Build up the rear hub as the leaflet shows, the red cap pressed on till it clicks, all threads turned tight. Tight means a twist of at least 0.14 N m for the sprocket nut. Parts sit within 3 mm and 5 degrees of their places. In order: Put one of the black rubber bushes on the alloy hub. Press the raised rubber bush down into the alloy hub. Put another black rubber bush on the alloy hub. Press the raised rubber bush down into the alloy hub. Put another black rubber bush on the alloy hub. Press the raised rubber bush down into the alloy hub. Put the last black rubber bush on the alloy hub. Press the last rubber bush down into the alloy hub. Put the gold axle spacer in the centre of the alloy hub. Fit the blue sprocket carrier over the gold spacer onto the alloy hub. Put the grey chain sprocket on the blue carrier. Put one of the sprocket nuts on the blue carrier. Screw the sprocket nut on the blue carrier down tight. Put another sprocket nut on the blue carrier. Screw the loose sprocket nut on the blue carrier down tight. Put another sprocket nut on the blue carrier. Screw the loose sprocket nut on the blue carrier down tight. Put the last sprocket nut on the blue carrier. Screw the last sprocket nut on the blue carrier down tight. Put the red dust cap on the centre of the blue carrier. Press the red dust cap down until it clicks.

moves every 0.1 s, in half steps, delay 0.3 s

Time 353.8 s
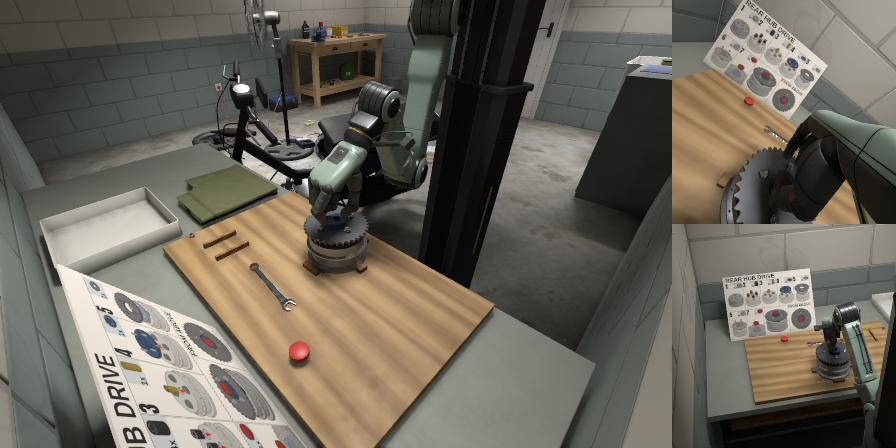C534 R495602400497600497426496433011t522535629i524577631m508553590r487549579e550609474

R398510528500476500500
R398514528501476501500
R401516528501478501500
R400518527500478500500
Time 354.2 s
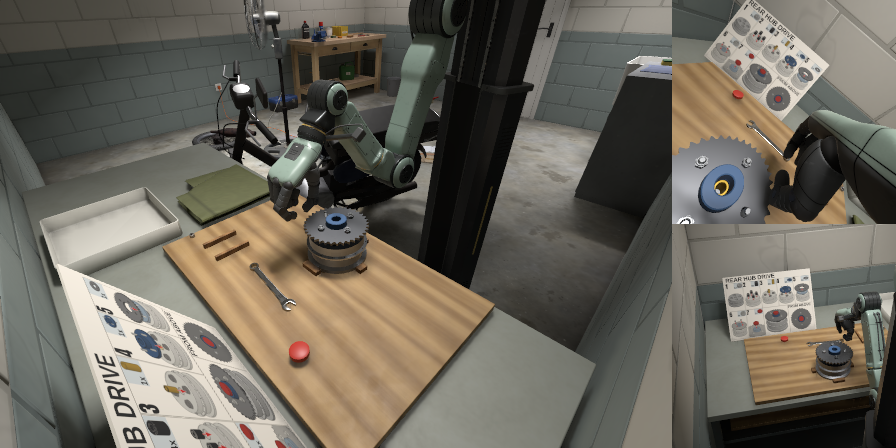C534 R476603405498600497437497422011t522535629i524577631m508553590r487549579e541607473

R400518527500478500500
R401520528501478501500
R402522527501478501500
R404524525501478501500
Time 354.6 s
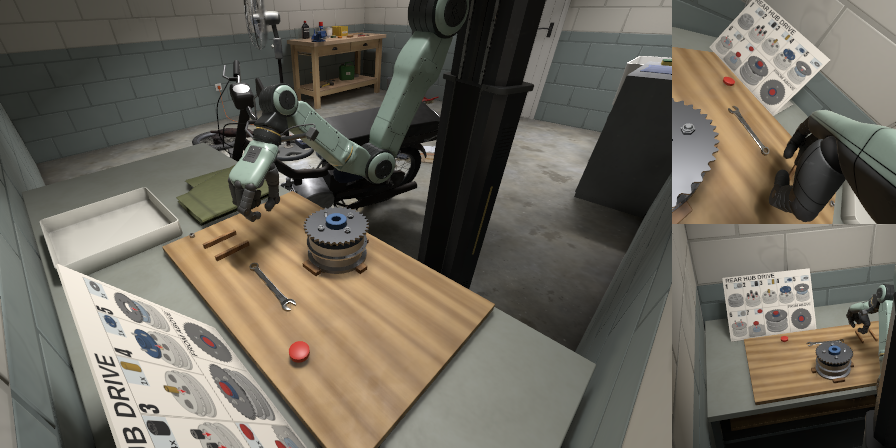C534 R451607412500600498454498411011t522535629i524577631m508553590r487549579e523601474

R407524525501478501500
R412526525501480501500
R419526524501482501500
R426526520501482501500
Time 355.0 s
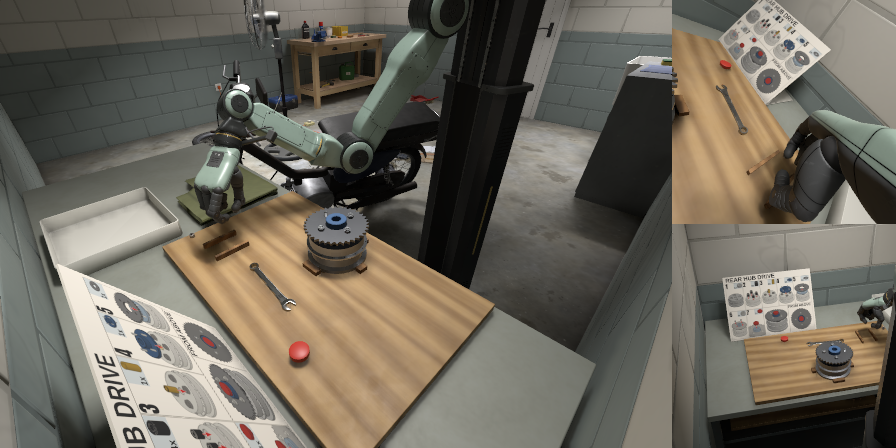C534 R429612418500600499471499404011t522535629i524577631m508553590r487549579e507592474

R436524515500484503500
R443526514500486503500
R448526513501486501500
R456528510501488501500
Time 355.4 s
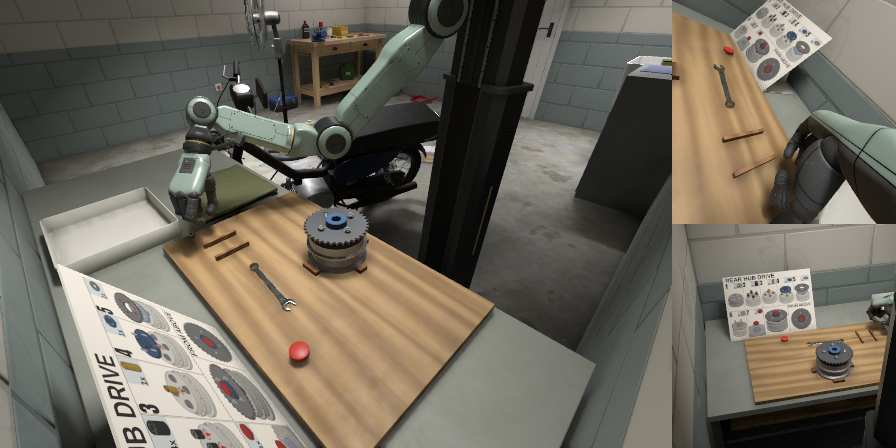C534 R413618423500600499484499401011t522535629i524577631m508553590r487549579e493581475

R465534510501490501500
R477528506501492501500
R490512501
hold
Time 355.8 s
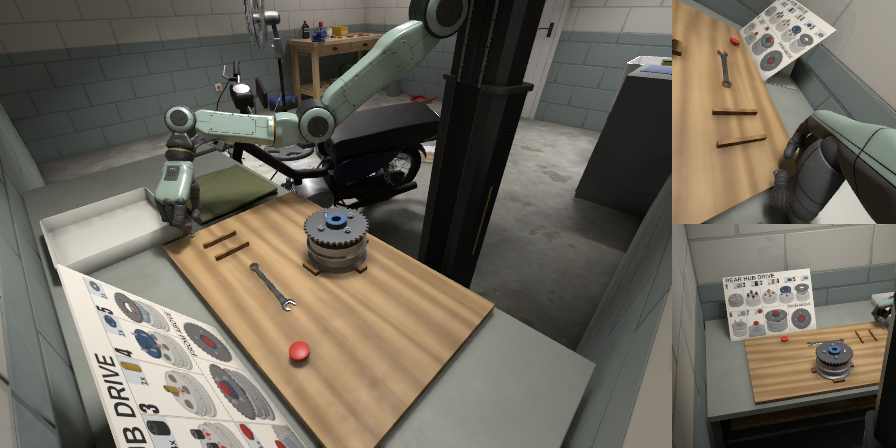C534 R403625426501600500494500400011t522535629i524577631m508553590r487549579e483569476

hold
hold
R504518493
R504532487
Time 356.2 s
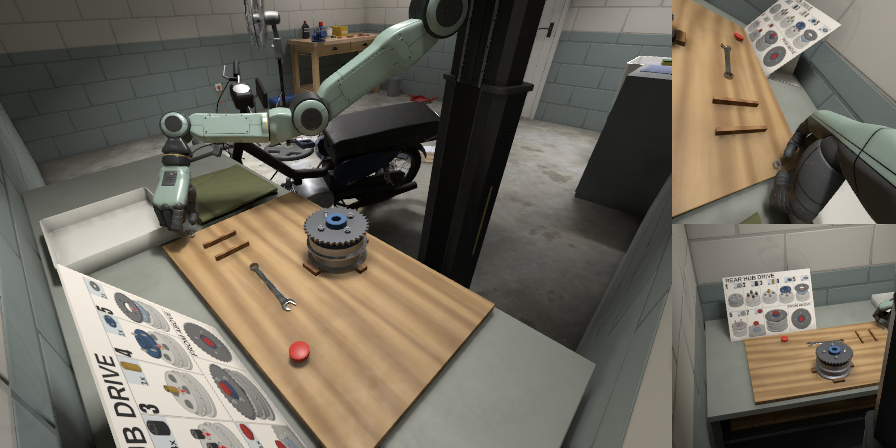C534 R401626426500600500496500400011t522535629i524577631m508553590r487549579e481567475

R504534490
R501524496
R500514500
Ri499501501
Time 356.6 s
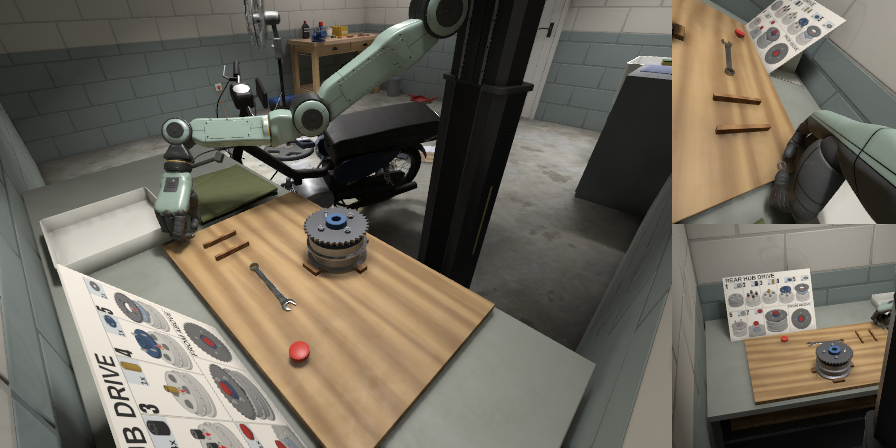C534 R402632424500600500496500400011t522535629i524577631m508553590r487549579e482566474

R501510501
Ri499502501
Rt500501500i500500501
Rt500505500i500497501
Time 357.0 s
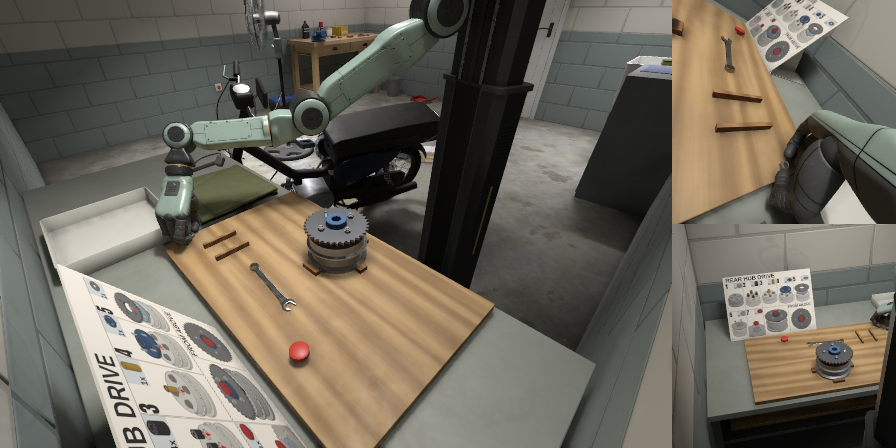C534 R402632424500600500496500400010t522535628i524576629m508553590r487549579e481566474

hold
Ri500497501
Ri500497501
Ri500497501
Ri500497501
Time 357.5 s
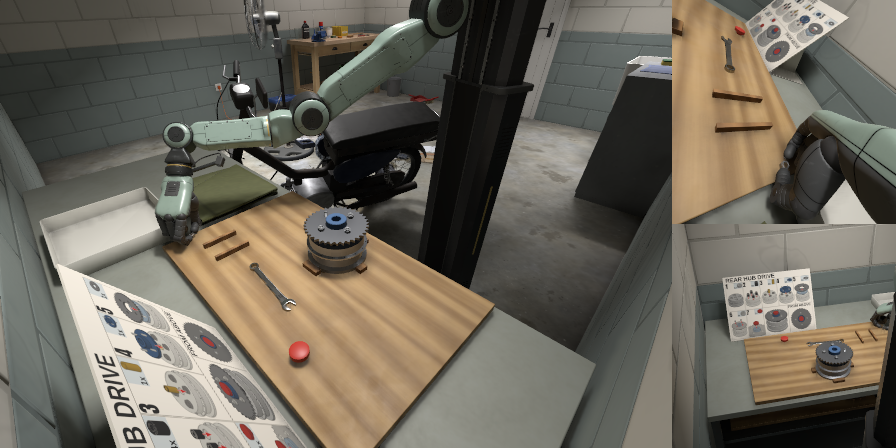C534 R402632424500600500496500400005t522539628i524574629m508553590r487549579e481566474

Rt500502500i500497501
Rt500503500i500497501
Rt500504500i500497501
Rt501499500i500501501
Rt501502498i501498499m500500498r500500499
Rt501506497i501494497m500499496r500500496
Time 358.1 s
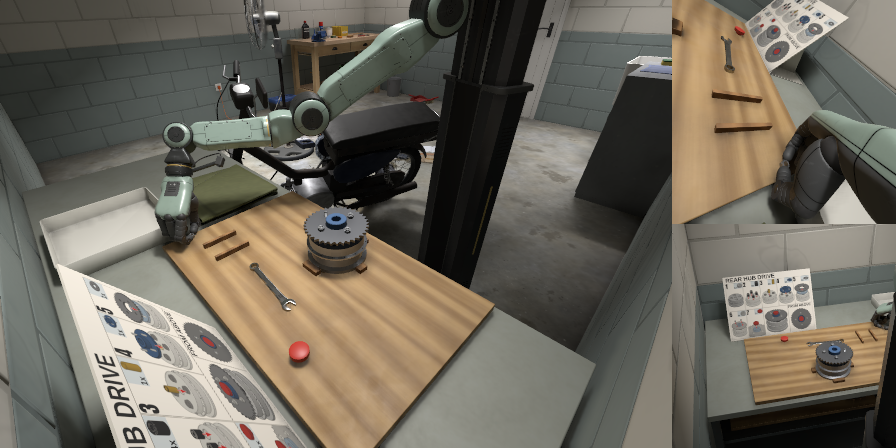C534 R402632424500600500496500400001t522542628i524571630m508553590r487549579e481566474

Rt501509496i501492497
R501506504m500500496r500500496
R500500503500500500500m500500496r500500497
R500492503i502491497m500500496r500500497
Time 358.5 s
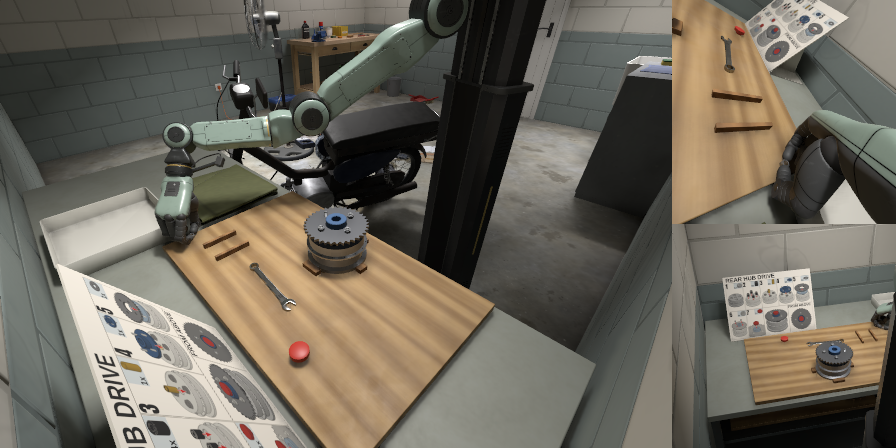C534 R402633424500600500496500400000t523543627i525570629m508552587r487549577e481566474

R500486503t501509496m500500496r500501497
R503480500i502490496m500500496r500501497
R516472499500502500500
R528464497500506500500m500500496r500501497
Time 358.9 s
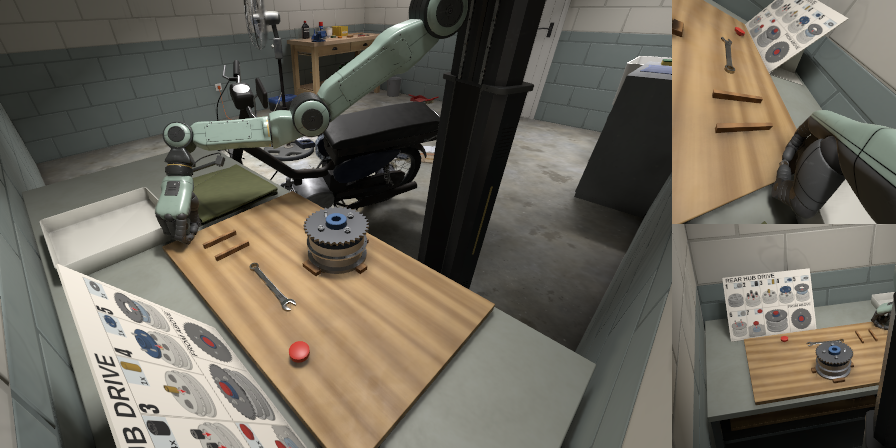C534 R402631424500600499496499400000t522543628i525570630m508552582r487549573e482567475

R538462496499508499500
R548464494499508499500
R557468494499506499500i501491495m500502499r500501498
R564470493499506499500
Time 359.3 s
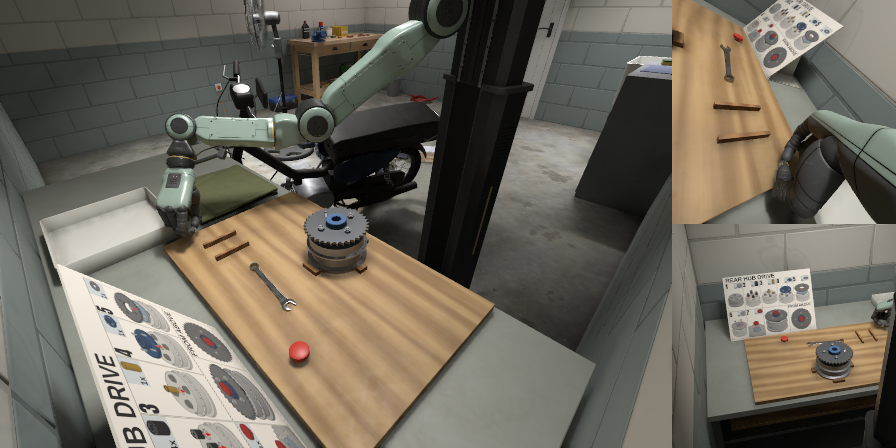C534 R406625424499600499493499400000t522543628i525569630m508552578r487550569e488575475

R571470492499510499500
R578470490499510499500
R585470489499510499500
R593470489499510499500
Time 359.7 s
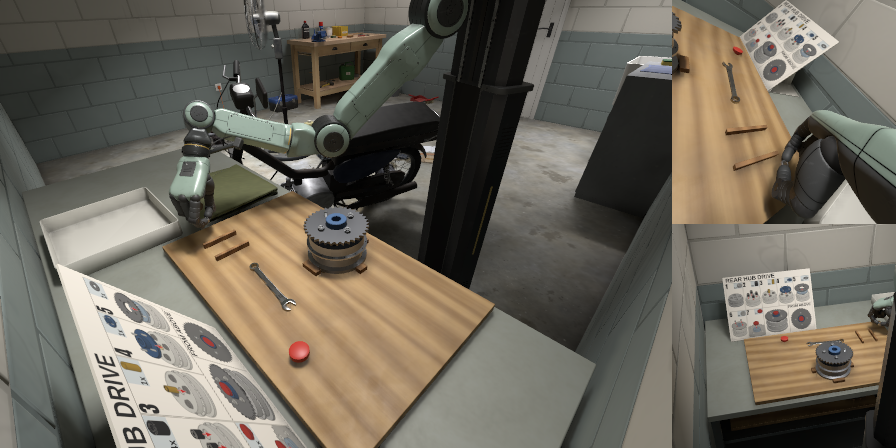C534 R419617422499600498487498401000t522542628i525569630m508554576r487551567e500587476

R599470489497512497500
R603472487499512496500
R605474489500512497500
R606476487499512499500
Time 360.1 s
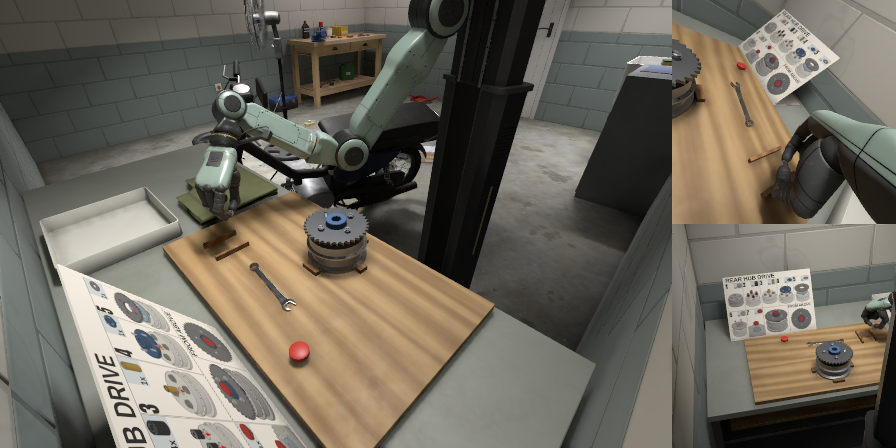C534 R438611420498600497479496402000t522542628i525569630m508554576r487551567e514597477

R606478487497512497500
R609482487497512497500
R609486487499512499500
R606492487499512499500
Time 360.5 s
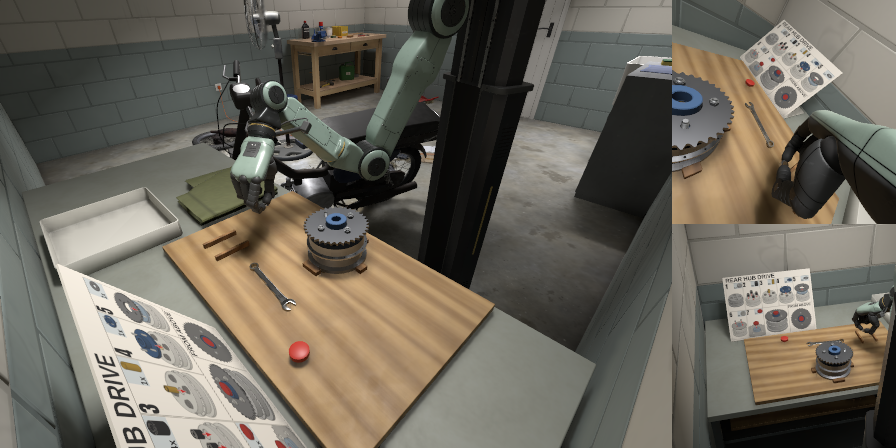C534 R461605417498600495469495405000t522542628i525569630m508554576r487551567e529604478

R593504489499512499500
R574518492499510499500
R545522494
R518512499499502499500
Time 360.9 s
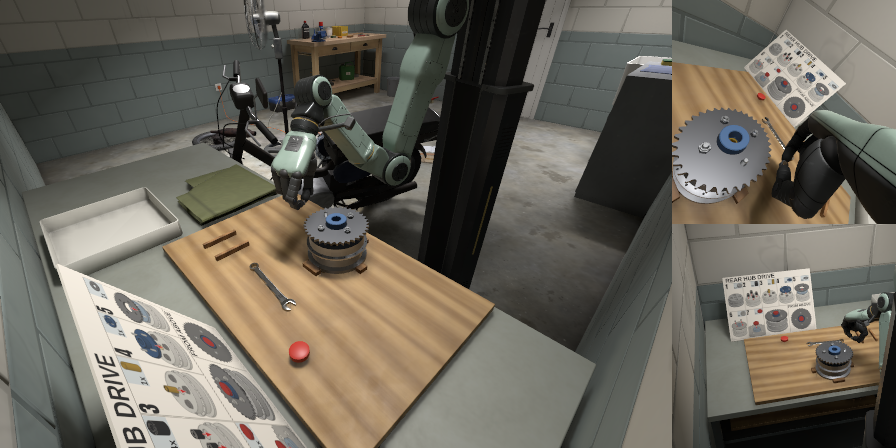C534 R484602415498600494460493409000t522542628i525569630m508554576r487551567e545609481

hold
hold
hold
R501506501500500497500
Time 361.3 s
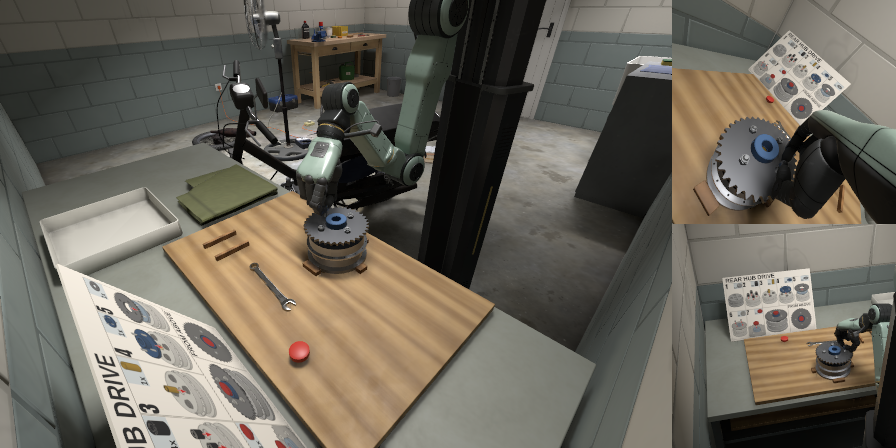C534 R493606414497600493456493410000t522542628i525569630m508554576r487551567e552610484

R500514503499500496500
R500516503
R500514500499502499500
R500510500500512500500
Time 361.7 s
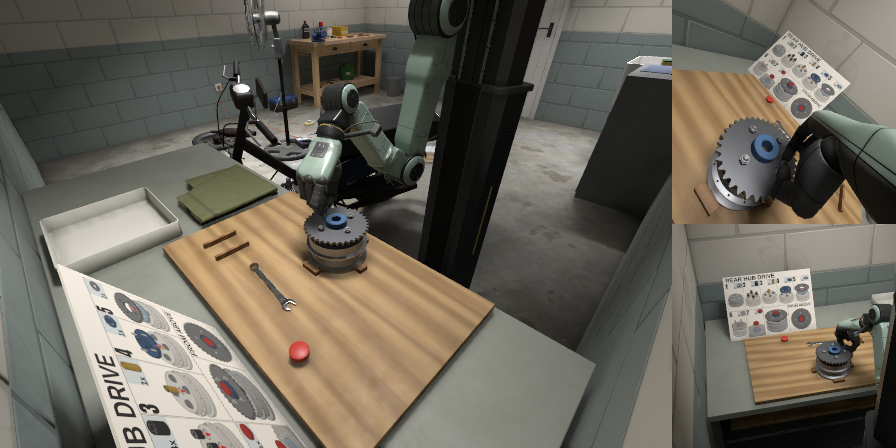C534 R493607414499600493456493410000t522542628i525569630m508554576r487551567e552610485

R501506501500524500500
R501504501500532500500t501509497i502490494
R501504501500532500500
R501504501500532500500
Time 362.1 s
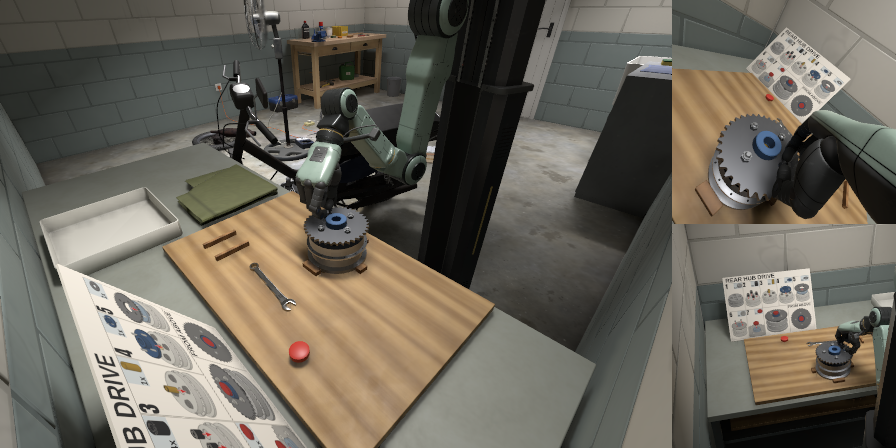C534 R492609414499600492451493413000t522543628i524570631m508554576r487551567e555611486

R501504501500532500500
R501504501500532500500
R501504501500530500500
R500504500500520500500
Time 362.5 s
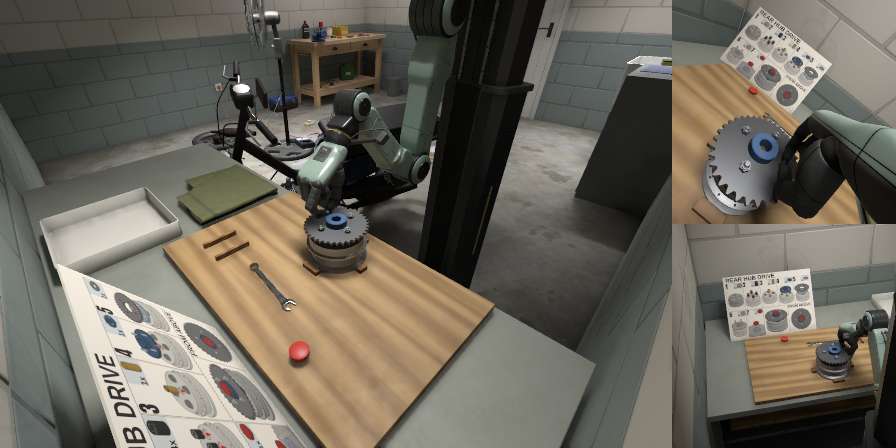C534 R493609414498600492431493428000t522543628i525570631m508554576r487551567e558611488

hold
R500504500
hold
Rt502506498i501492495
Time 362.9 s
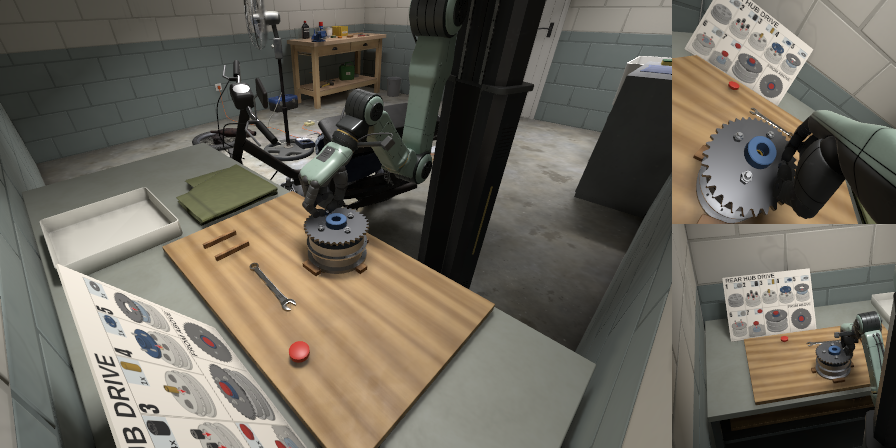C534 R493608414496600492419493441000t521543628i525570631m508554576r487551567e559611488

Rt500502499i500497498
Rt500499500i500501500
hold
Rt500499500i500501500
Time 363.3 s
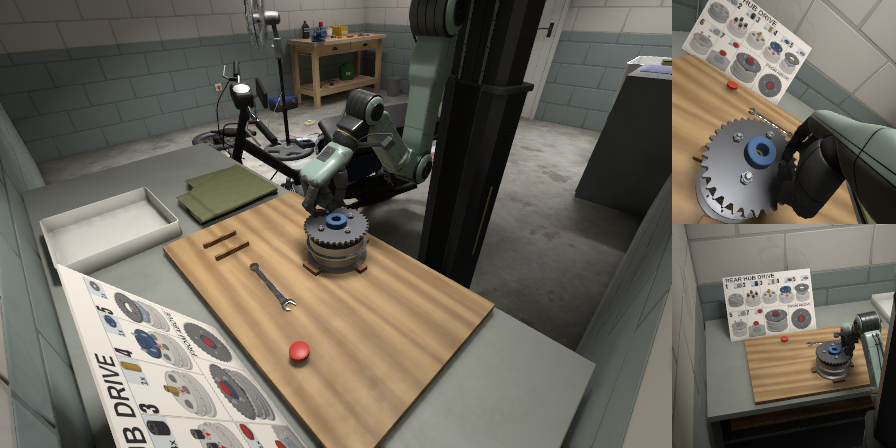C534 R493609414496600492419493441000t522543628i524570630m508554576r487551567e559611488

R500502500t500498500i500501500
Rt500496500i500503500
Rt500494500i500505500
Rt500497500
Rt500498501i499503500m500499506r500498505
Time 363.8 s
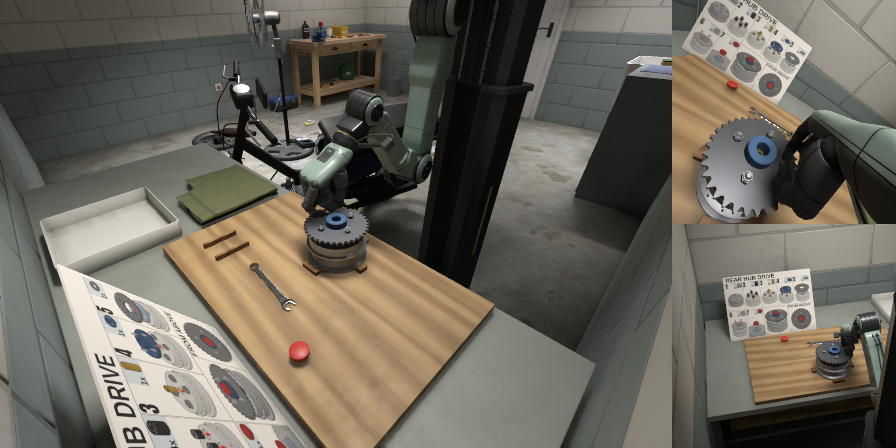C534 R493609414496600493419493441003t521541628i524572630m508554576r487551567e559611488

R500500500501500501500t501500501i499501500m500500507r500497508
R500498500504500501500m500500507r500498509
R500498497507500501500m500500507r500499507
R500498497m500499506r500500505
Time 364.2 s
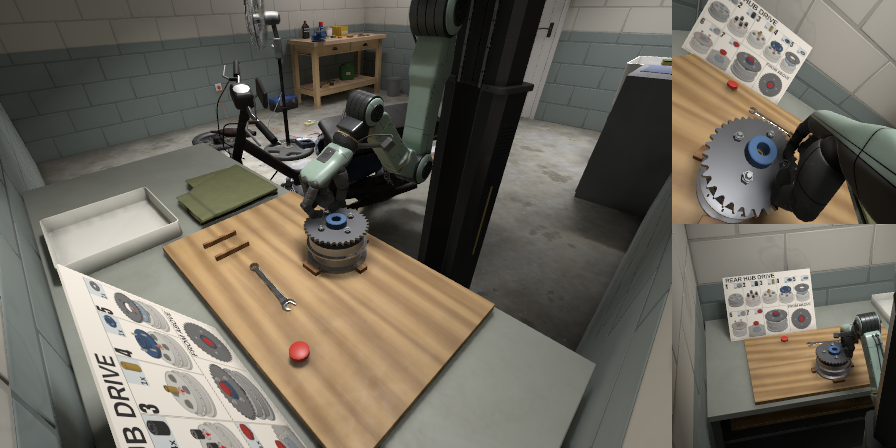C534 R493609414496600493419493441009t521537628i524576630m508553579r487550570e559611488

Rm500499505
hold
hold
R511502503
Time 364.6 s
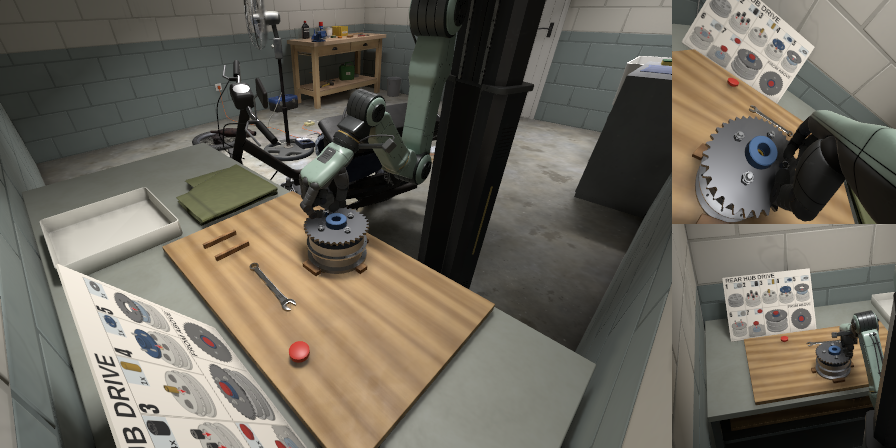C534 R493609414495600496419494441009t522537629i523576630m508553588r487548579e558611486

R520506506
R510504513
R496502521
R496502530501500499500i500497499
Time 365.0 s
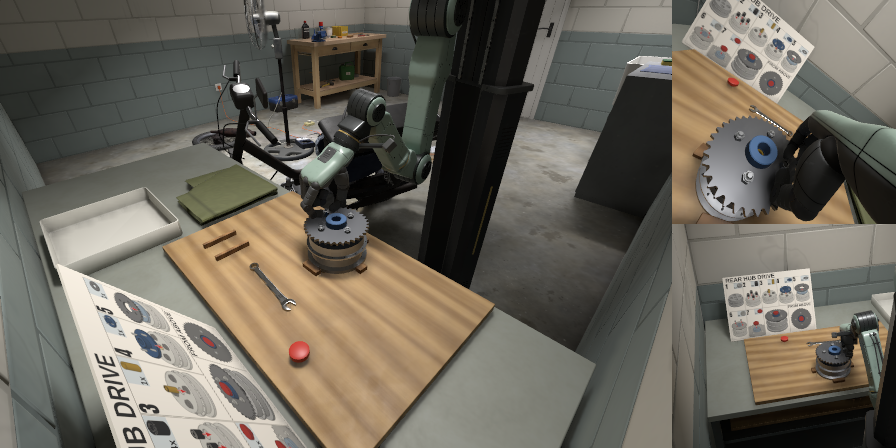C534 R494609415495600496419494441009t522537629i523577630m508553589r487548579e560611488

R496502530i501495499
R472500500
R446498469i501496499
R466500466i499500500
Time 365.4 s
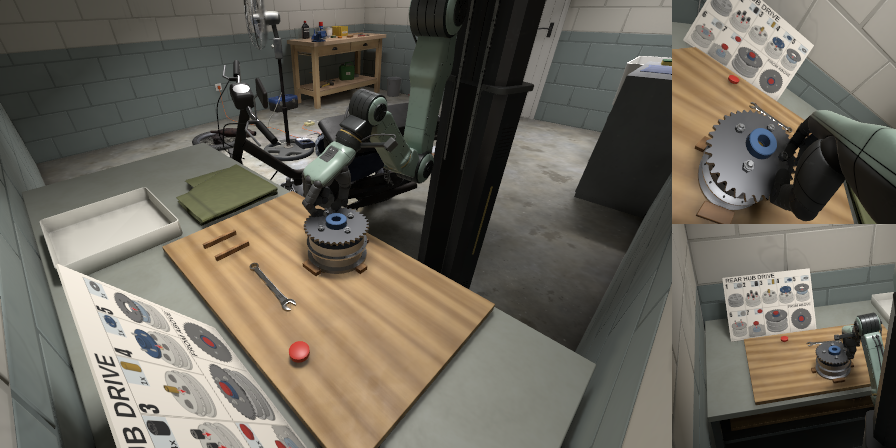C534 R494610419496600496419494441010t522537629i523579631m508553589r487548579e561611490

R504502482i500501500
R524498490
R527498487i500501500
R518500479t503500500
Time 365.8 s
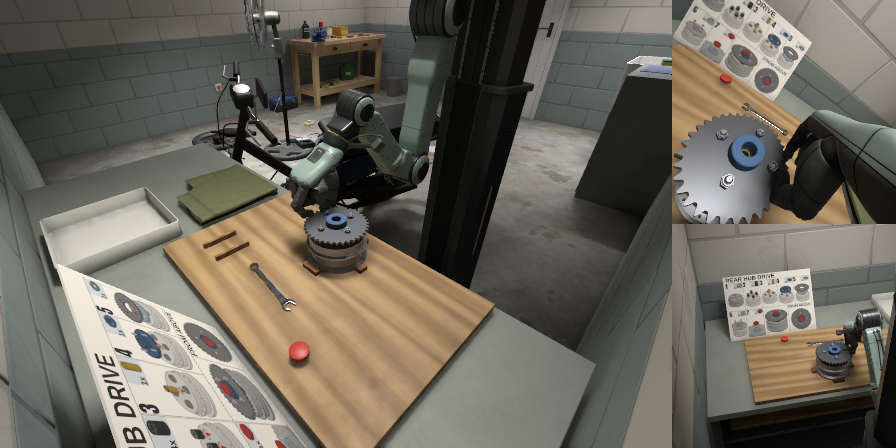C534 R487610415496600497419495441008t522537628i524575630m508553589r487548579e556611485

R511500475
R520500497
R530500524t502502499
R517500531t500501500
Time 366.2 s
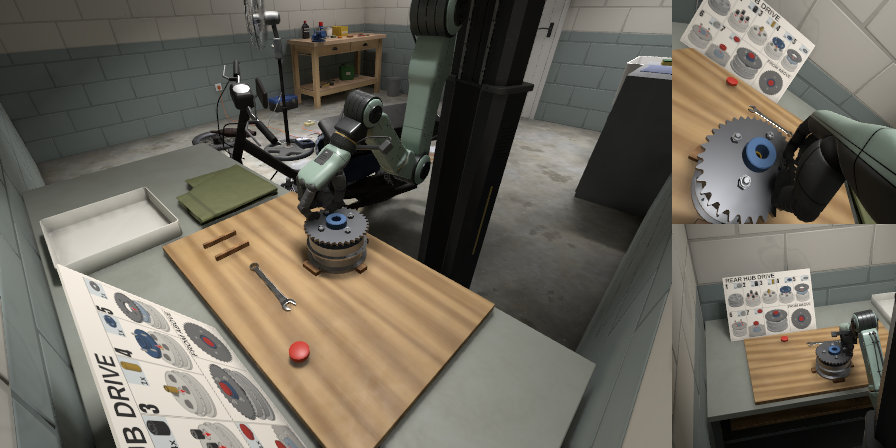C534 R492610412496600496419494441010t521535629i524576630m508553589r487548579e557611485

R496498521
R487500518t499500500
R493502521i500496499
R500502528
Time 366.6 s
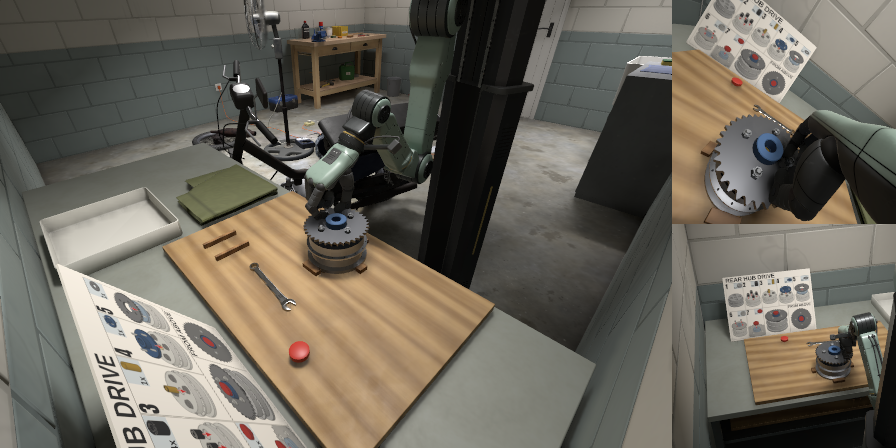C534 R495609415495600496420494441010t523537629i524579631m508553589r487548579e560611488

R500500525i500495499
R472500494
R445500465
R465500465i500501500
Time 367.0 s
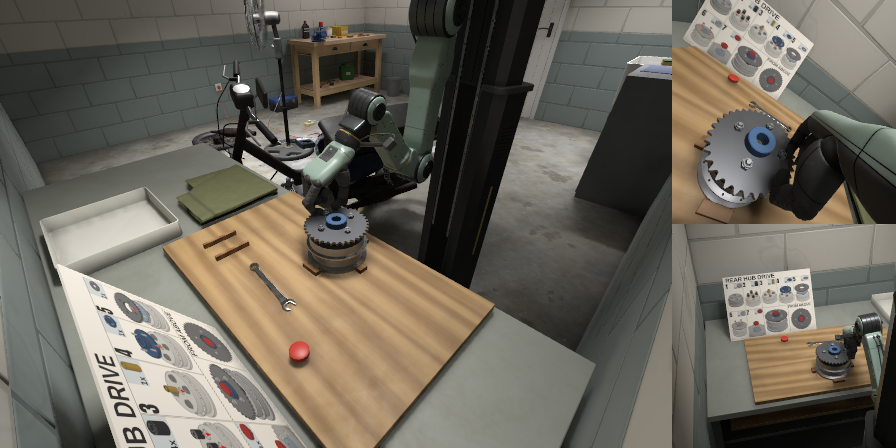C534 R494610420496600496419494441009t522537629i523577631m508553589r487548579e561611491

R506500480
R527498490
R528498489i500501500
R517500477
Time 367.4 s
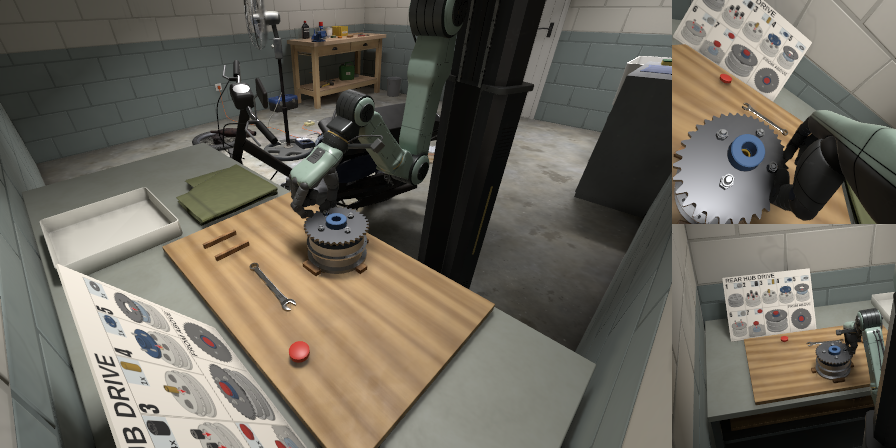C534 R487610415496600497419495441008t522537629i524575630m508553589r487548579e556611485

R510502476t503501500
R518500499
R528498525
R517500531
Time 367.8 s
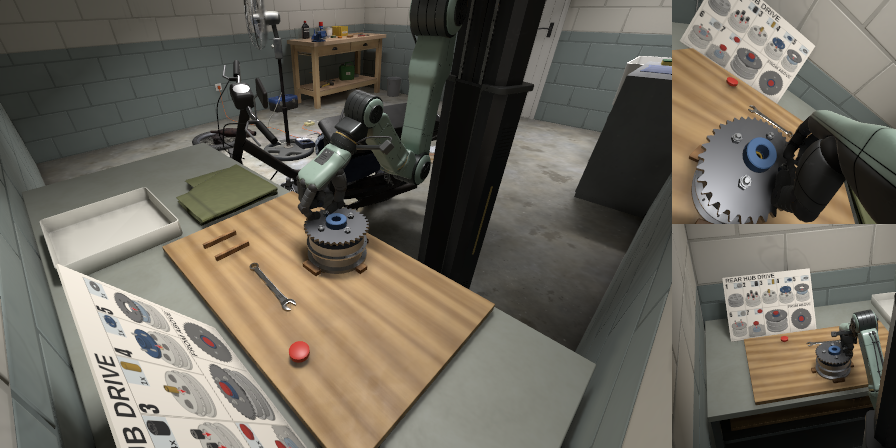C534 R492609412496600496419494441010t521535629i524576630m508553589r487548579e557611485

R497500520t499500500
R489502517
R491502523i500496499
R500500528
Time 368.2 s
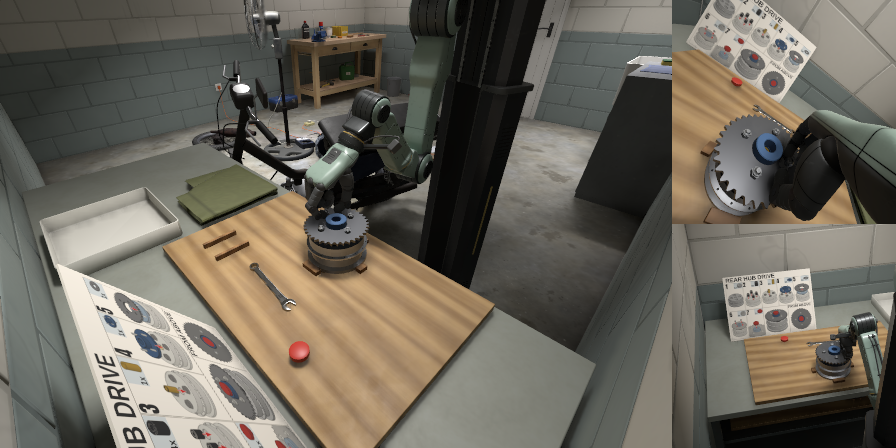C534 R495609415495600496420494441010t523537629i524579631m508553589r487548579e560611488

R500500525i500495499
R472500494
R445500465
R465500465i500501500
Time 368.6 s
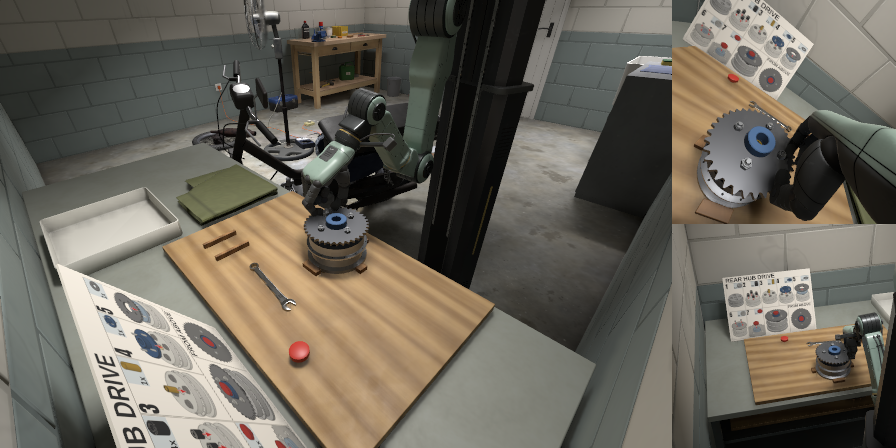C534 R494609420496600496419494441010t522536629i523577631m508553589r487548579e561611491

R506500480
R527498490
R528498489i500501500
R517500477t503500500
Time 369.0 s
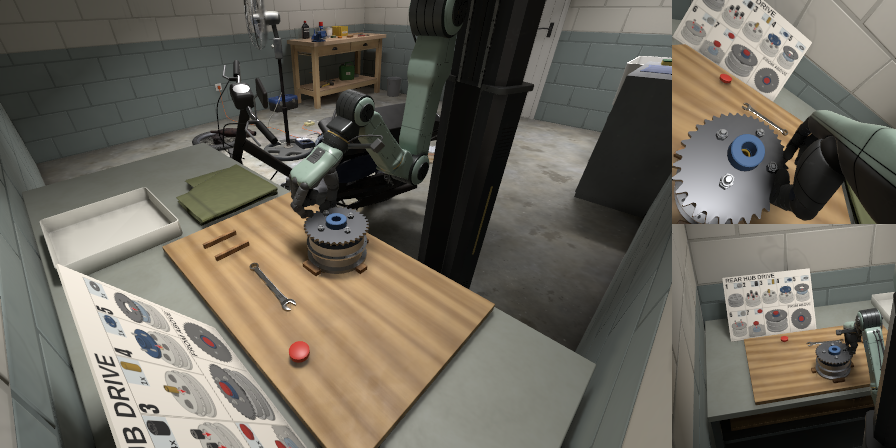C534 R487610415496600497419495441008t522537629i524575630m508553589r487548579e556611485

R507502476
R504502499t503502499
R506500523
R506498523
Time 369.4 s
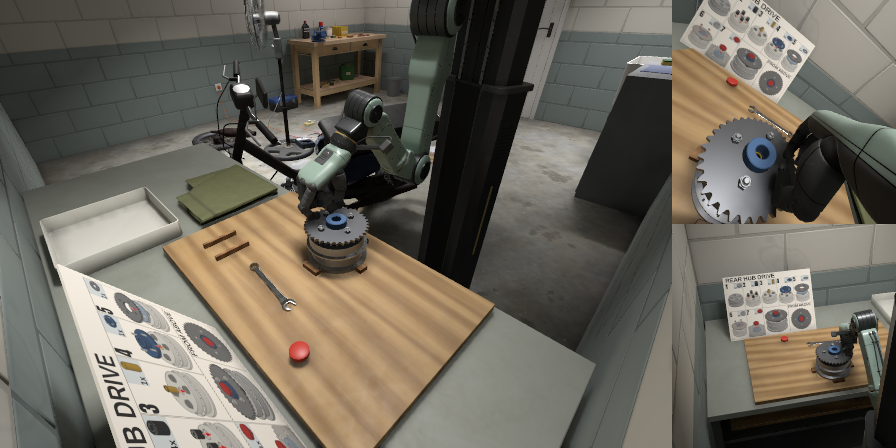C534 R492609412496600496419494441010t521535629i524576630m508553589r487548579e557611484

R503500508
Rt499500500
hold
R501500501
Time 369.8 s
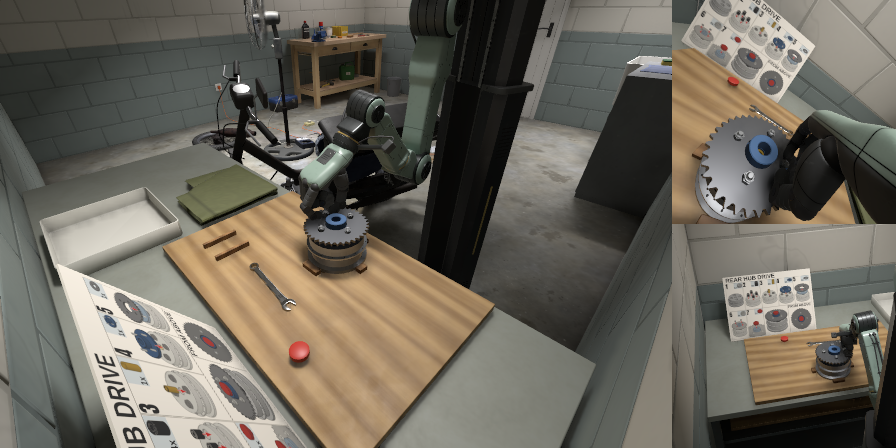C534 R493609415496600496419494441009t523537628i524576630m508553589r487548579e558611487

R511498503
R518500501
R508500508
R496502518
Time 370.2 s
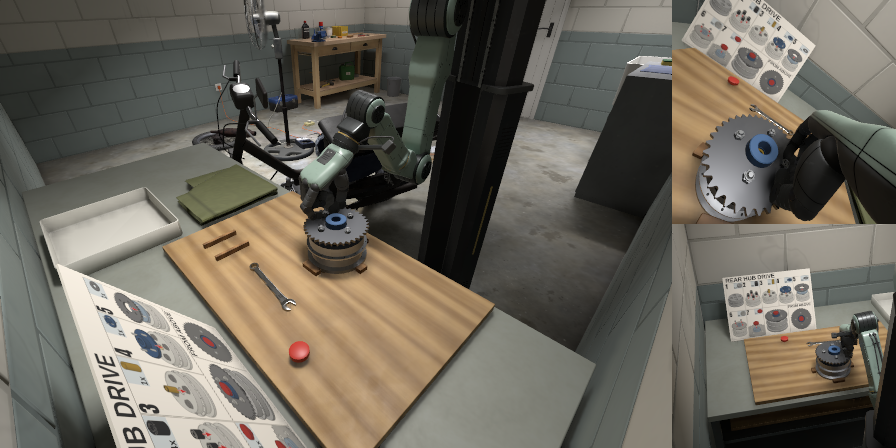C534 R493610414496600496419494441008t522537629i524576630m508553589r487548579e559611487

R496502530i500497499
R496502533i500496499
R472502503i501495499
R448500467
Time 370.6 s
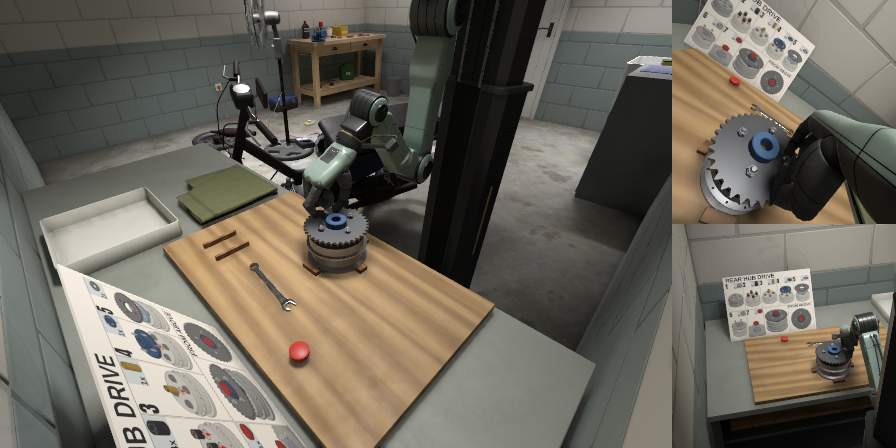C534 R494609417496600496420494441010t522537629i523579631m508553589r487548579e560611489

R468500465i500499500
R504500482i500501500
R524498490
R527498487i500501500
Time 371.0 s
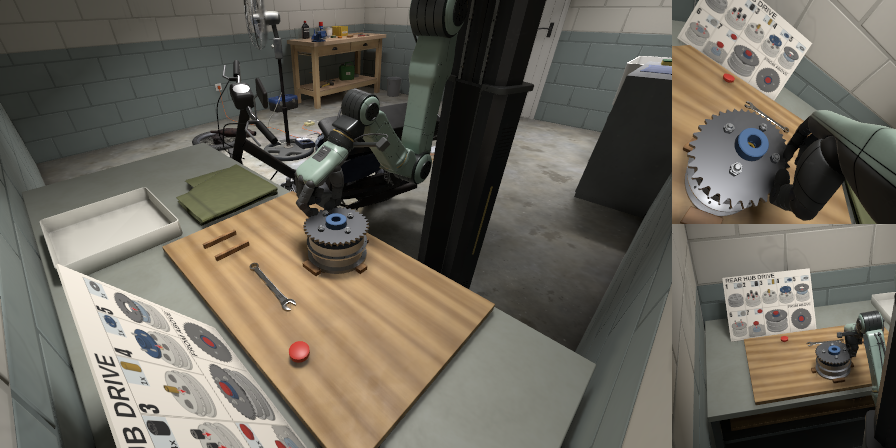C534 R487610415496600496419495441008t522537629i524575630m508553589r487548579e556611485

R518500479t503500500
R511502475
R520502497t503501500
R528500525
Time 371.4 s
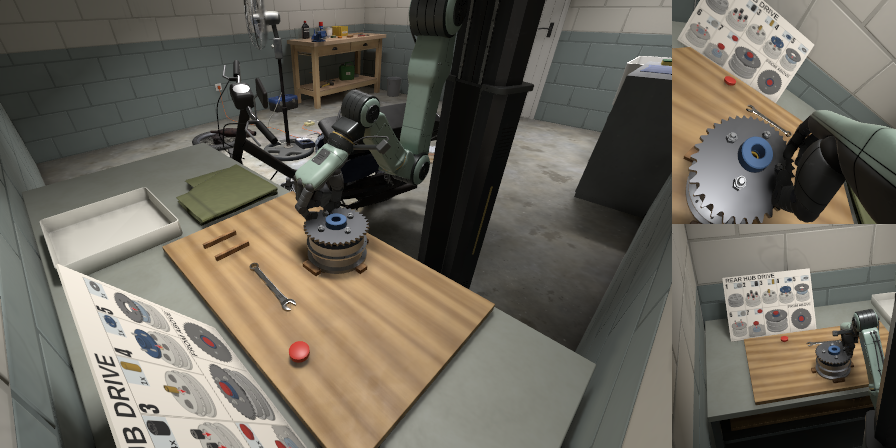C534 R491609413496600496419494441009t520536629i524576630m508553589r487548579e557611485

R516498530t501501500
R496500521t500501500
R489502517t499500500
R493502521
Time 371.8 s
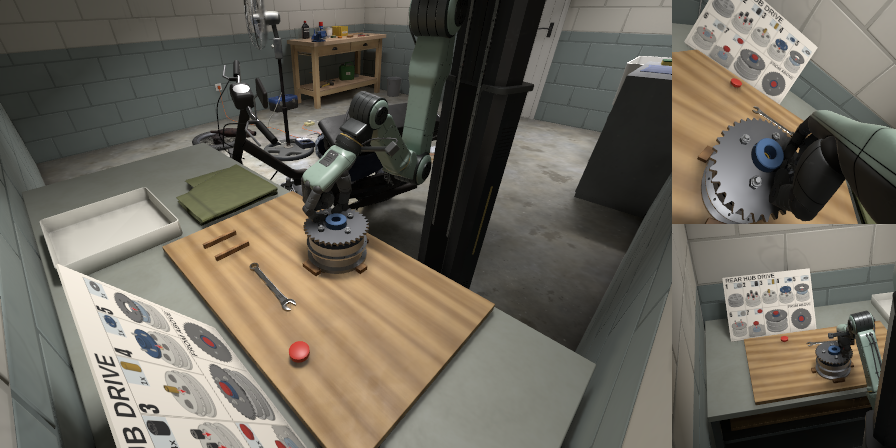C534 R495609414496600496420494441009t523536629i524577631m508553589r487548579e560611488

R500500525
R499500524i500497499
R472500494i500496499
R446500466
